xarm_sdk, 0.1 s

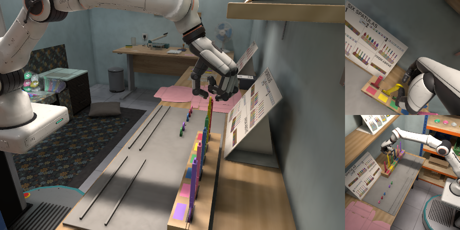R 837 -2 1048, -10 2 -99, 99 -1 -10, 7, tips 24 46 155, 25 87 156, 9 61 105, -14 57 94, -30 55 84. Base. Camera 864 -710 1315, -19 89 -42, 98 22 3
arm.set_servo_cartesian([837.1, -2.2, 1047.8, -174.2, -1.2, 89.2])
arm.set_gripper_position(42)
arm.move_thumb(24.3, 46.1, 154.8)
arm.move_index(25.0, 87.3, 156.5)
arm.move_middle(8.8, 61.2, 104.8)
arm.move_ring(-14.2, 57.0, 93.8)
arm.move_little(-30.3, 55.4, 84.4)
base.move(0.0, 0.0, 0.0)

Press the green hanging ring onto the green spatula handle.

arm.set_servo_cartesian([826.4, 14.2, 1067.1, -175.6, -0.1, 88.0])
arm.set_gripper_position(40)
arm.move_thumb(24.4, 46.2, 154.8)
arm.move_index(25.0, 86.7, 156.2)
arm.move_middle(8.6, 61.5, 104.4)
arm.move_ring(-14.3, 57.1, 93.2)
arm.move_little(-29.9, 55.4, 84.6)
base.move(-0.1, 0.1, 0.0)
